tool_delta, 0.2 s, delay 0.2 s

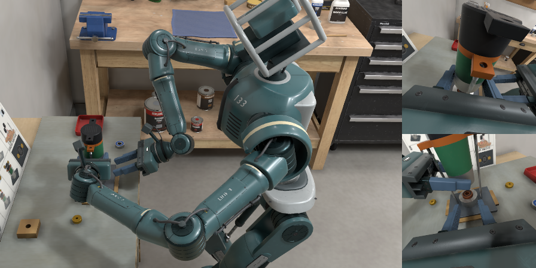R -183 907 982, -90 42 -7, -8 0 100, 41. L -251 871 978, -8 34 94, 100 0 8, 58. Base. Camera 988, 4 61 79, 100 -7 0

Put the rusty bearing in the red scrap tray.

R508497539501500500500 L502500499500500500489 B500500500
